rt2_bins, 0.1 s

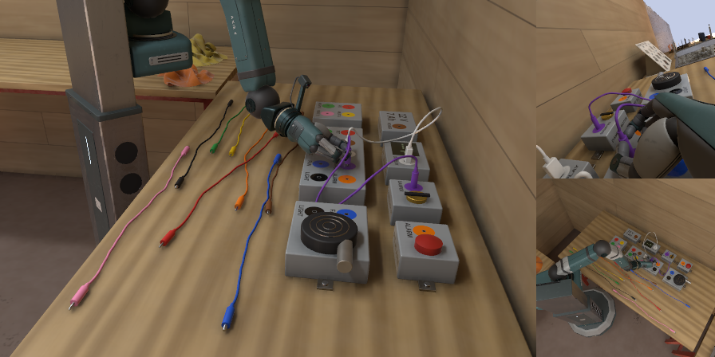R 170 -671 70, 65 -65 -40, -69 -72 5, 1, tips 19 36 106, 18 59 108, 6 45 63. Base. Camera -498 -1288 481, 53 71 -46, 80 -60 0

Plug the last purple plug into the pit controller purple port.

0 127 128 127 128 128 128 255 128 129 128 128 127 127 128 128 128 128 128 128
